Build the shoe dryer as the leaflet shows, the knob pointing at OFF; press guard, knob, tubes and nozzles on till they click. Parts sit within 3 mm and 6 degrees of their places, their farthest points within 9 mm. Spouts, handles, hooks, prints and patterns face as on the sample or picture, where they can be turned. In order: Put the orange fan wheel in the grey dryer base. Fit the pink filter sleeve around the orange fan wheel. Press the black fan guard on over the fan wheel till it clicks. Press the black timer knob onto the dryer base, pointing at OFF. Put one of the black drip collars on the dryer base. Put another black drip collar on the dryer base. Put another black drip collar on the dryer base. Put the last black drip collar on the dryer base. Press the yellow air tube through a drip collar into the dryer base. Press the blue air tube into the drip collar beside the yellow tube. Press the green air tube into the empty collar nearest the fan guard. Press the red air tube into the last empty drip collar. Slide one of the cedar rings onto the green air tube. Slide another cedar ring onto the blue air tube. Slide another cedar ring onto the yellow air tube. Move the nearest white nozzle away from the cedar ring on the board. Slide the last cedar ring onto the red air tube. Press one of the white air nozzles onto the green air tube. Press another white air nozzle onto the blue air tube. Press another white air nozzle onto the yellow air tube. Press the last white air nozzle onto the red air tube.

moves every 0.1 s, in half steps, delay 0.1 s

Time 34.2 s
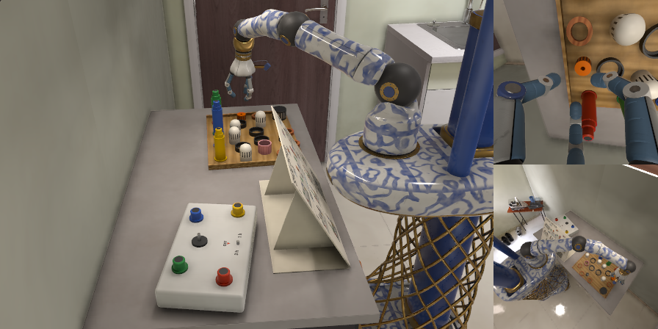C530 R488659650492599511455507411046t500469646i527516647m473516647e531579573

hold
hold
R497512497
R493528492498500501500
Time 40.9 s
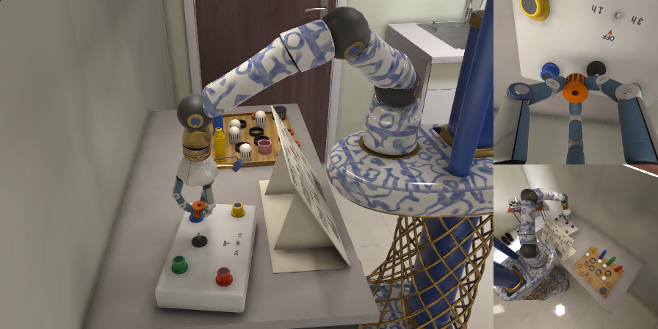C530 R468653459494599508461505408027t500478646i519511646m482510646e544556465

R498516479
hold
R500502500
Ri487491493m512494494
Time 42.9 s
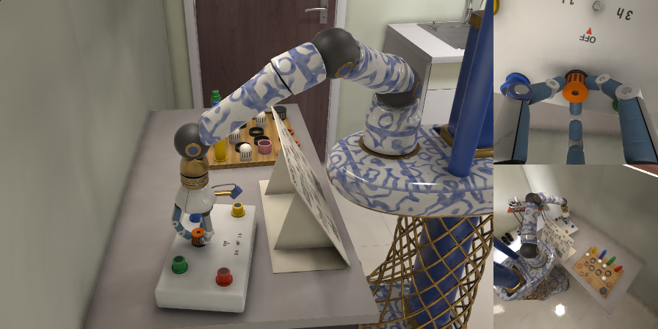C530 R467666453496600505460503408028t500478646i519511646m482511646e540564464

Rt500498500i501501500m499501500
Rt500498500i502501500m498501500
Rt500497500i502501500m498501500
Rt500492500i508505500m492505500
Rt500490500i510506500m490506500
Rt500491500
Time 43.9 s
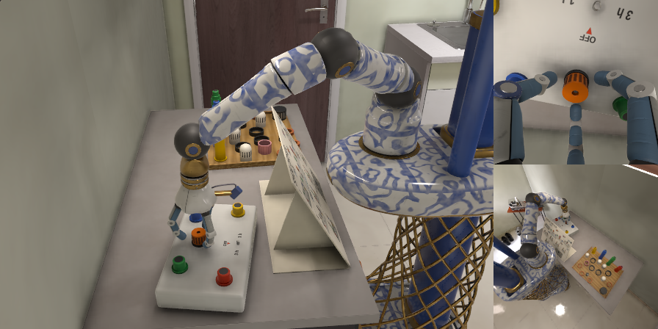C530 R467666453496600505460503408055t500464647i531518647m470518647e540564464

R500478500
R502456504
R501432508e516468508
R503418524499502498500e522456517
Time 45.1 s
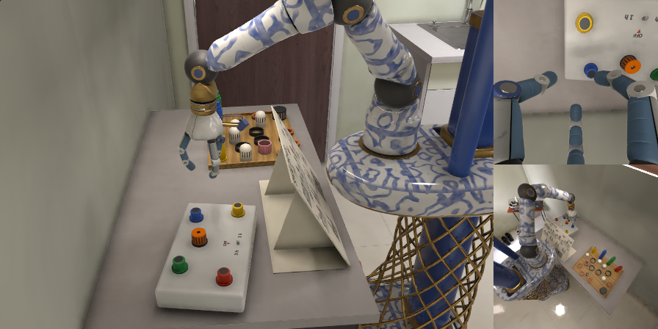C530 R471638487496600502445500416056t500464647i531518647m469518647e547542479

R520496608500520500500
R524496607499520498500
R526496606499520498500e495486535
R529496605499518498500e496488532
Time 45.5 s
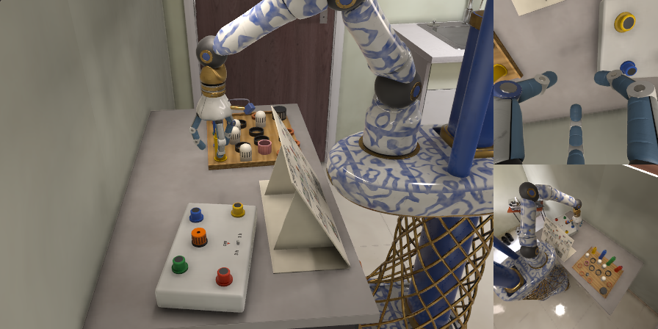C530 R476637510497600501434499425056t500464647i531518647m469518647e547537488

R533494603499518498500
R538494603500520500500
R539496601500520500500
R542496599499518498500
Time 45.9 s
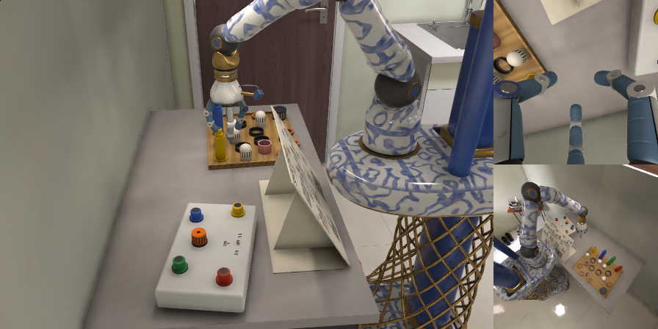C530 R483636532497600501424499435056t500464647i531518647m469518647e547534496

R546496598499518498500e495496535
R548496597499518498500
R552498596499520498500
R552506596499520498500
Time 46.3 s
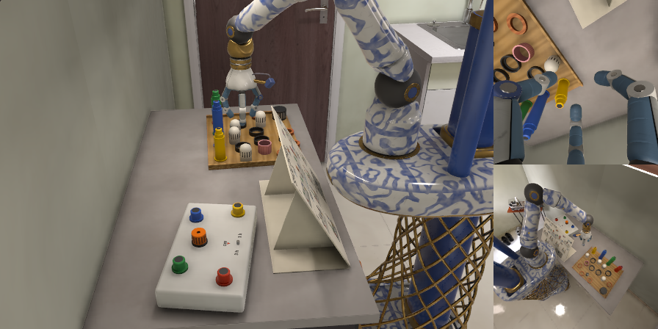C530 R492635553498600500416499446056t500464647i531518647m469518647e546533505

R550518592499518498500
R549536588501516497500e469518541
R544554582502516499500e459528543
R536572567502514499500e454536547
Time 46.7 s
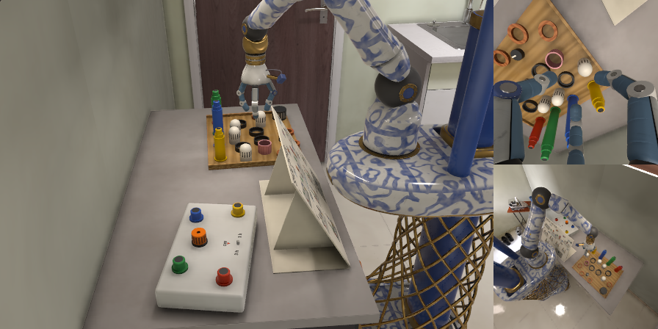C530 R503641573499600499409499458056t500464647i531518647m469518647e542534515

R527586552500510500500e453542549
R518592534500506500500
R512588519
R506572509
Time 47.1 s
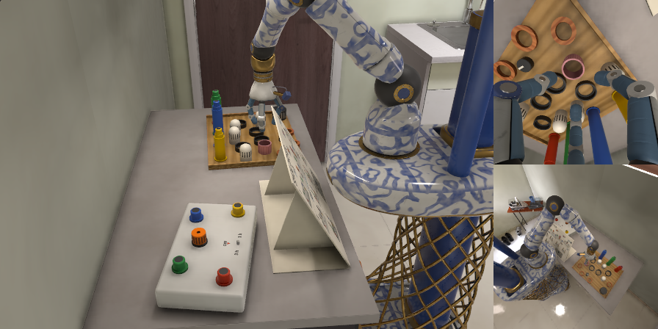C530 R508659583500600499407499464056t500464647i531518647m469518647e532543525

R503550501
R500528500
hold
hold
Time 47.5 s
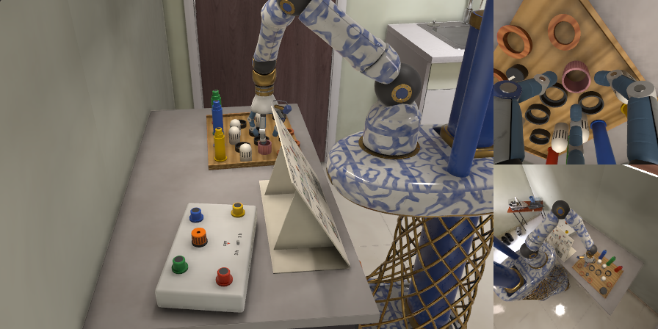C530 R508669584500600499407499464056t500464647i531518647m469518647e528548530

hold
hold
R499510498
R499522498
R500532500
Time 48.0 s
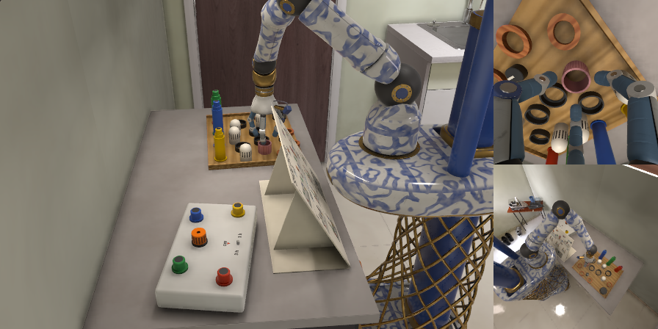C530 R508670583499600499407499464056t500464647i531518647m469518647e528549530

R500536500e484522509
R500528500
R500518500
R500508500
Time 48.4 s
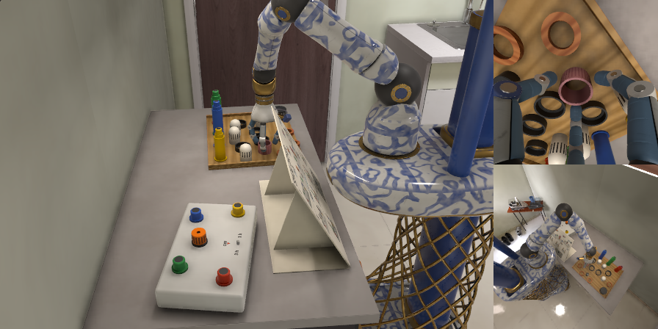C530 R508677583500600499407499464056t500464647i531518647m469518647e525553532

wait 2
R500500500
Rt500503500i497499500m502498500
Rt500505500i495497500m504497500
Rm504497500
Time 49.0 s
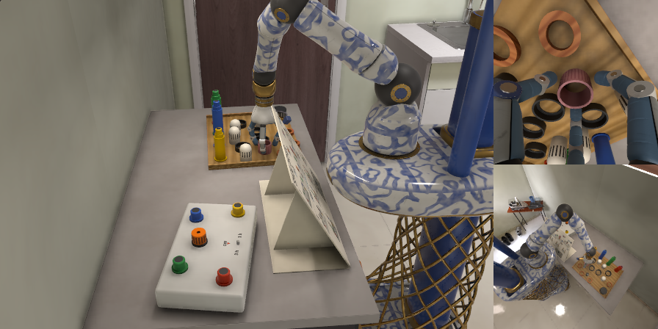C530 R508678583499600499407499464055t500464647i531518647m469518647e524553533

Rt500505500i495497500m504498500
Rt500505500i495497500m504498500
Rt500505500i495497500m504498500
Rt500501500i499499500m501499500
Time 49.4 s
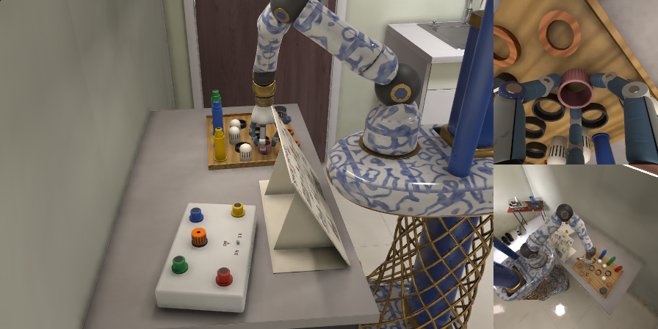C530 R508678583499600499407499464044t500470647i526515647m474515647e524553533

Rt500503499i495497498m505497498
Rt500507497i490494496m510494496
Rt500509497i488493495m512493495
R500498500
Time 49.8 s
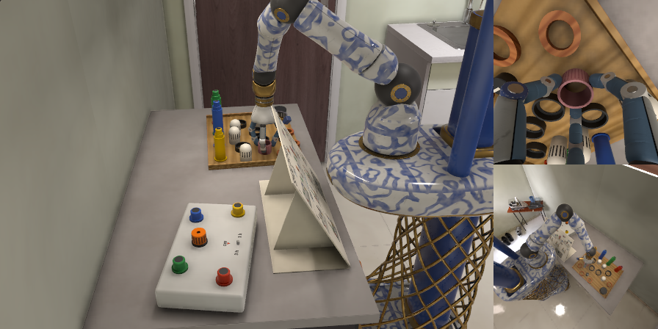C530 R508678583499600499407499464041t500472646i525514647m475514646e524553533

R500484500t500508497
R500466500
R498440496
R495418493
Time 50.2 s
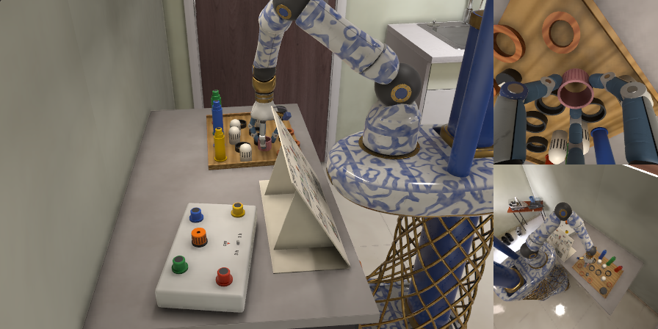C530 R508673583499600499407499464041t500472646i524514647m475514646e526551532

R491402484e537452453
R488398475e541452447
R480402461500498500500e543456446
R471410449
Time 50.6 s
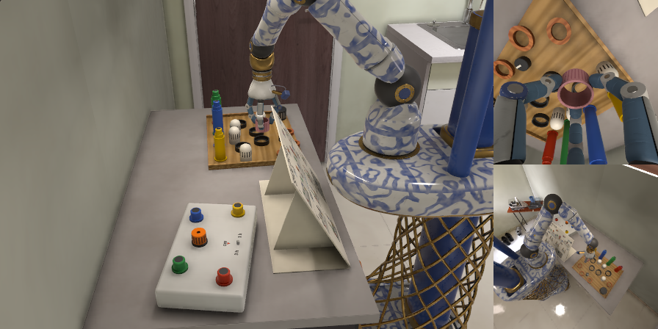C530 R506652579499600500407499464041t500472646i524514647m475514646e534541523

R461428431499498498500
R455446417499496498500
R450466408
R446484405
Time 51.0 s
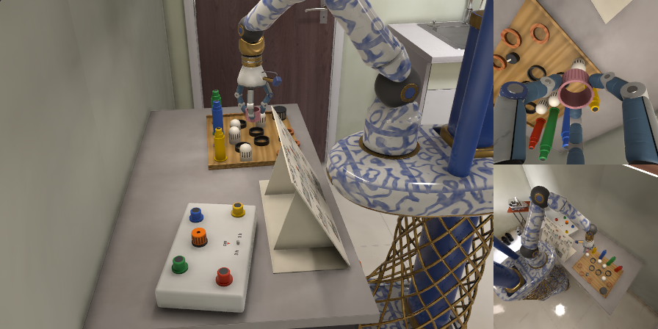C530 R498638564499600500408499461041t500472646i524514647m475514646e542534511

R448500403498498501500e501508450
R449508402498496501500
R451512401
R454512398500498500500
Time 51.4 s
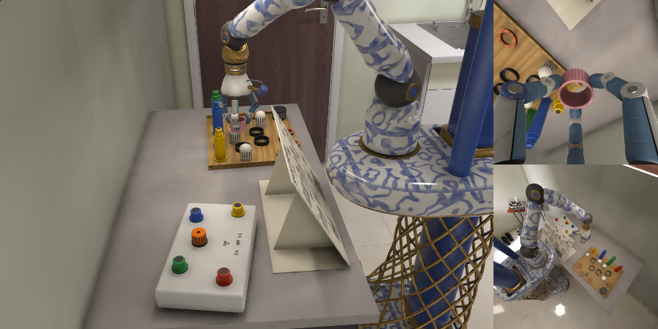C530 R487638543500600500409500460041t500472646i524514647m475514646e543535501

R458512396500498500500
R462512397498496501500e498520453
R464510396
R468510394498498501500
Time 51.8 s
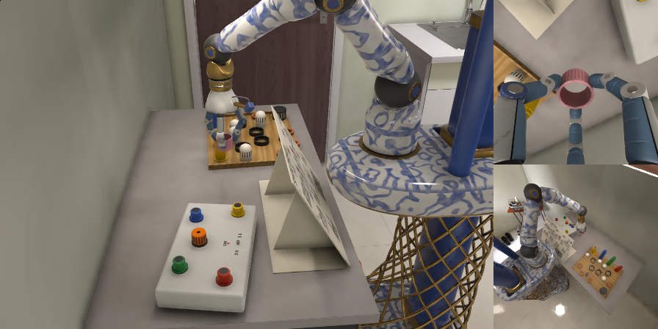C530 R479641521500600500409500458041t500472646i524514647m475514646e543539491

R472512393498498501500
R474512394500496500500
R478512392e505526453
R482510391498498501500e506528452
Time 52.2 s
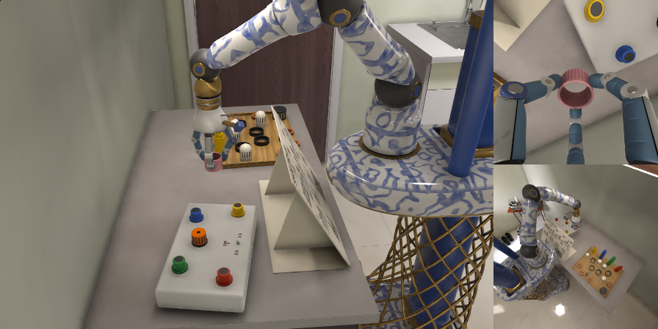C530 R473643498501600500410500456041t500472646i524514647m475514646e543543482

R484512390498498501500
R484514392
R485516394498498501500
R486518396
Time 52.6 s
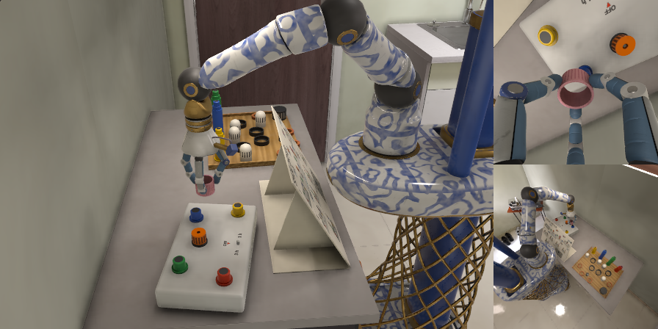C530 R470646474501600500411501455041t500472646i524514647m475514646e544550472

R488524401e498542462
R490528418
R493528445
R495524472
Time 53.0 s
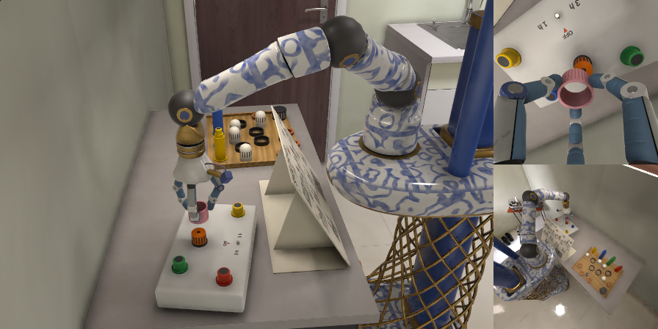C530 R468652455501600500411501455041t500472646i524514647m475514646e543559465

R498516490
hold
hold
R499498503
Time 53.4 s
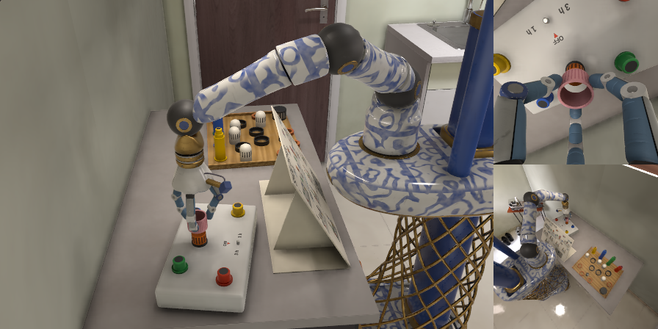C530 R467654453501600499411500455041t500472646i524514647m475514646e542562463

hold
hold
R501510502500498500500
R501520502
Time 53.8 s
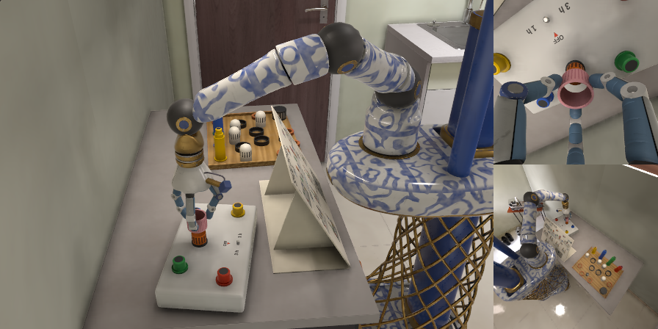C530 R467654453500600499411500455041t500472646i524514647m475514646e542561463

R500524500
R502522499
R502528499
R500534500
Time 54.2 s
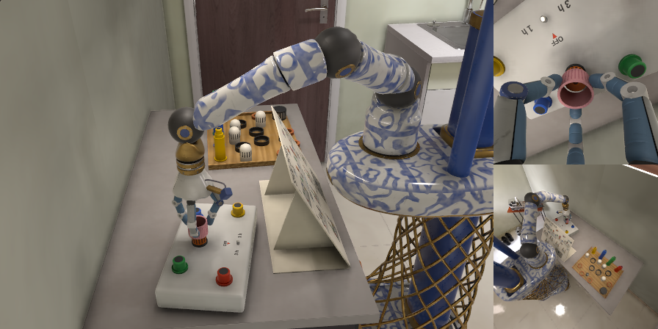C530 R467660453501600499411500454041t500472646i524514647m475514646e541563463

R500532500
R500522500
R501512502
hold
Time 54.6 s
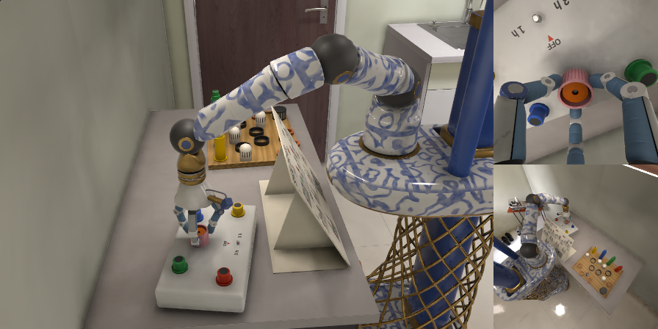C530 R467666453501600499411500454041t500472646i524514647m475514646e539566462

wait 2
Rt500504499i494497498m505497499
Rt500501500i499500500m501500500
Rt500499500i501500500m499500500
Rt500498500i501501500m499501500
Rt500498500i502501500m498501500
Rt500497500i502501500m498501500
Rt500492500i508505500m493504500
Rt500491500i508505500m492504500
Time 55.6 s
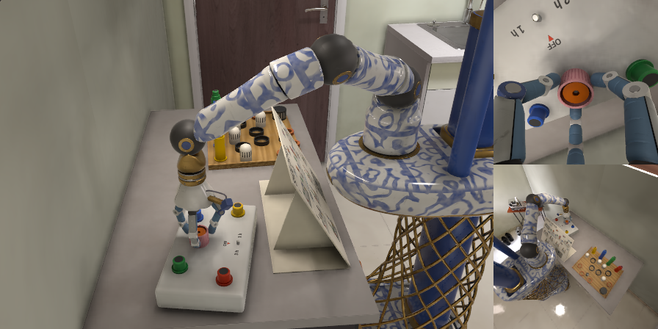C530 R467666453501600499411500454048t500468647i527515647m472516647e539566462

hold
hold
Rm499501500
hold
R500492500
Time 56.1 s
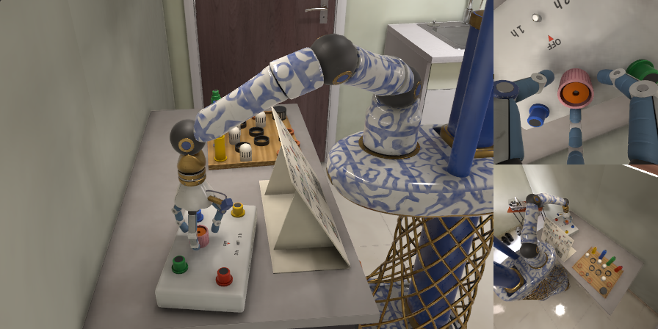C530 R467666453501600499411500454064t500460647i535520647m465520647e539566462

R500476500
R501454502e512478504
R501430508e516468508
R505412522e519454516
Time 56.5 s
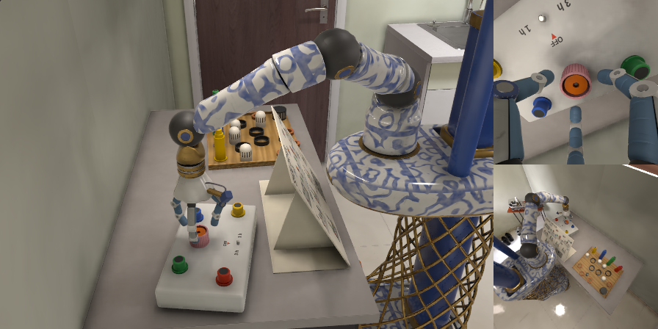C530 R467659453500600499411500454064t500460647i535520647m465520647e540564463

R508406540500498500500e521446524
R510414561e521444530
R513430581e517446536
R517448595499498498500e514450540
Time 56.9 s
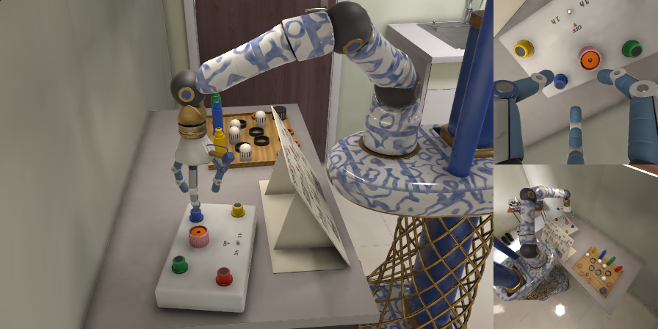C530 R469640463500600498412499453064t500460647i535520647m465520647e545553468

R518462603
R517476605502498499500
R518486609502498499500
R518494609502496499500
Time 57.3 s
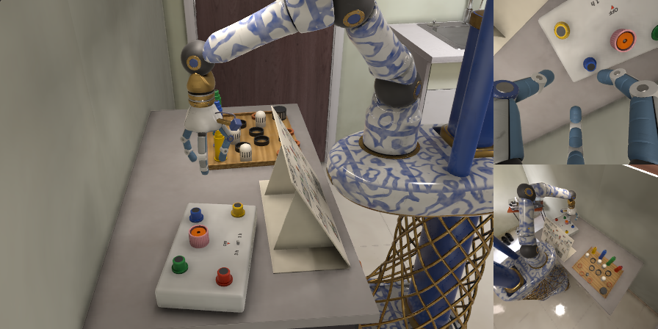C530 R472633485500600498412499452064t500460647i535520647m465520647e548543477

R518500609e495482536
R520504608502498499500e493488535
R520506608502498499500e490490539
R521506610502496499500e487490542
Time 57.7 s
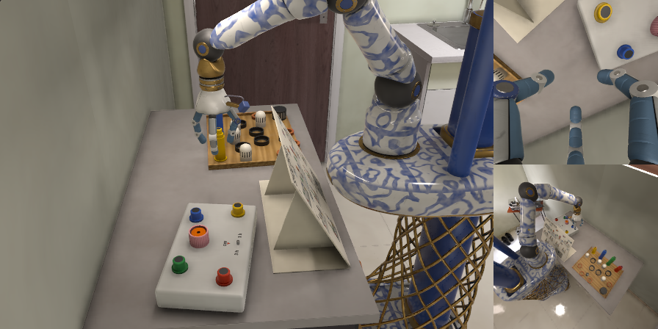C530 R476633508500600498413499450064t500460647i535520647m465520647e547538486

R521506610e485492543
R524508607502498499500e485494543
R526508606500498500500e485496543
R526506608500496500500e484498545
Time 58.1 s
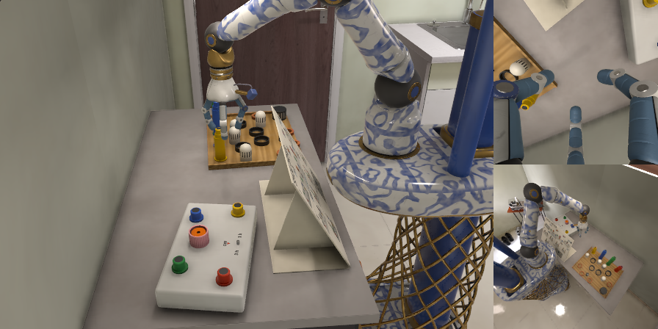C530 R481635531500600499414499448064t500460647i535520647m465520647e544536495

R529506609e482500546
R530506606502498499500
R531506604503498501500
R532508606503498501500
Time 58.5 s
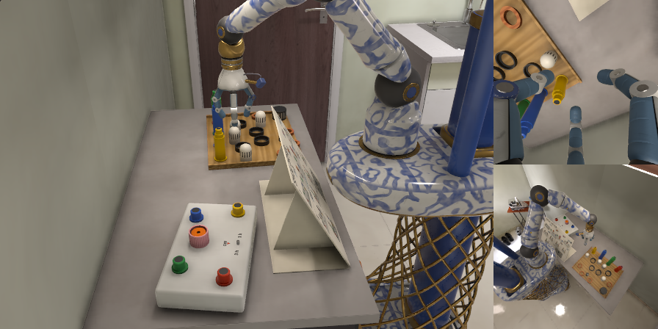C530 R486636555500600498416499446064t500460647i535520647m465520647e540536506

R534508605502498499500
R537508606502496499500e481516553
R538506603e481516555
R538506603500498500500e485516560
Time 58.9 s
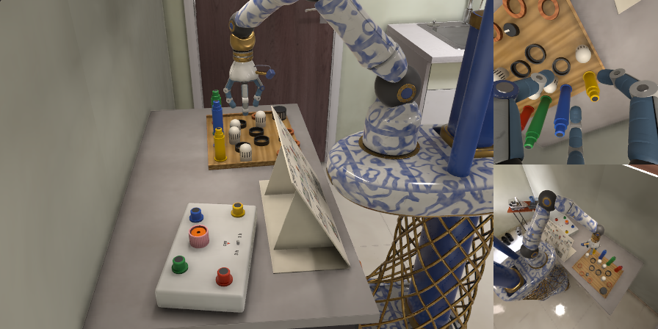C530 R494638577500600499417499444064t500460647i535520647m465520647e537538518

R539506603500498500500e487518564
R541508602503496501500e491520564
R543508601e495522567
R543508601502498499500e496524571
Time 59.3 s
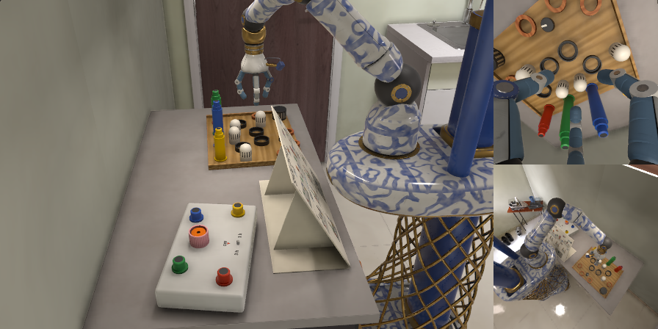C530 R502640599499600499418499442064t500460647i535520647m465520647e534542531

R543510601500498500500e497528572
R544514599501498502500e500534574
R544518599503498501500
R544524599
